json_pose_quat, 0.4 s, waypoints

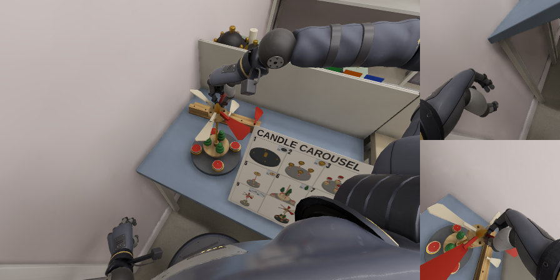R 481 -199 1038, 8 0 -100, 73 68 6, 0, tips 15 37 124, 16 55 125, 7 45 63, -10 42 56, -22 42 51. L 309 200 687, 26 2 -97, -96 -8 -26, 30, tips 15 -24 124, 23 -69 125, 7 -69 125, -10 -40 66, -21 -39 60. Base. Head -21 55. Camera 117 -26 1419, 53 -21 -82, -36 -93 0
{"right": {"position": [0.481, -0.199, 1.038], "rotation": [0.038, 0.398, 0.916, 0.015], "gripper": 0.000, "thumb": [0.015, 0.037, 0.124], "index": [0.016, 0.055, 0.125], "middle": [0.007, 0.045, 0.063], "ring": [-0.010, 0.042, 0.056], "little": [-0.022, 0.042, 0.051]}, "left": {"position": [0.309, 0.200, 0.687], "rotation": [0.095, -0.731, 0.670, -0.089], "gripper": 0.030, "thumb": [0.015, -0.024, 0.124], "index": [0.023, -0.069, 0.125], "middle": [0.007, -0.069, 0.125], "ring": [-0.010, -0.040, 0.066], "little": [-0.021, -0.039, 0.060]}, "base": [0.000, 0.000, 0.000], "head": [-0.372, 0.966]}

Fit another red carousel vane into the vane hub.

{"right": {"position": [0.481, -0.199, 1.054], "rotation": [0.038, 0.398, 0.916, 0.016], "thumb": [0.016, 0.045, 0.122], "index": [0.017, 0.047, 0.122], "middle": [0.006, 0.045, 0.063], "ring": [-0.011, 0.042, 0.056], "little": [-0.021, 0.042, 0.051]}, "left": {"position": [0.310, 0.200, 0.687]}, "head": [-0.369, 0.966]}
